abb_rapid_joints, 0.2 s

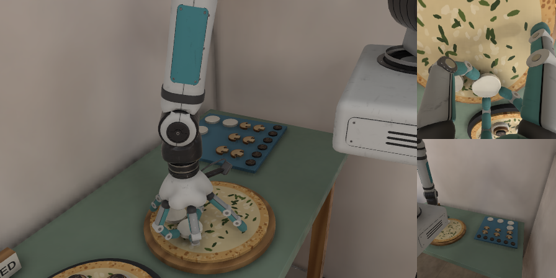R joints -27 51 118 0 11 -68, 432 187 38, 0 0 -100, -9 100 0, 49, tips 0 -33 133, 105 -34 135, 19 26 133, -19 26 133, -105 -34 136. Torso joints 859. Base. Camera 107 694 574, 41 -78 -47, -89 -45 -5
MoveAbsJ [-26.6,50.7,118.0,-0.1,11.4,-68.3], vmax, fine, tool0;
g_MoveTo 48.7;
Set_thumb [0.0,-32.9,133.3];
Set_index [105.5,-34.4,135.4];
Set_middle [19.0,25.5,133.2];
Set_ring [-19.2,26.0,133.3];
Set_little [-105.4,-33.8,135.7];
Set_torso [859.1];
Set_base [0.0,0.0,0.0];

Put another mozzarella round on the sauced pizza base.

MoveAbsJ [-27.2,52.3,117.2,1.2,10.4,-69.0], vmax, fine, tool0;
g_MoveTo 34.0;
Set_thumb [0.0,-30.9,132.9];
Set_index [105.5,-34.5,135.3];
Set_middle [16.9,24.2,132.3];
Set_ring [-17.5,24.6,132.8];
Set_little [-105.3,-33.8,135.8];
